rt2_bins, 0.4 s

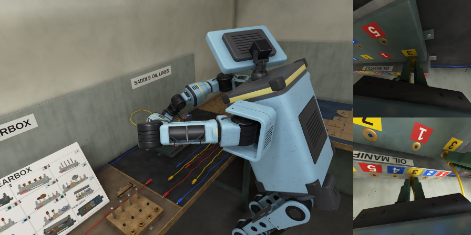R 660 80 94, 52 30 -80, -50 87 0, 11. L 595 163 64, 52 -30 -80, 51 86 0, 11. Base. Camera -248 944 760, 60 -67 -44, -77 -63 -8

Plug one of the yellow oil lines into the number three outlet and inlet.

0 126 127 116 125 132 128 255 126 130 118 130 133 129 255 128 128 128
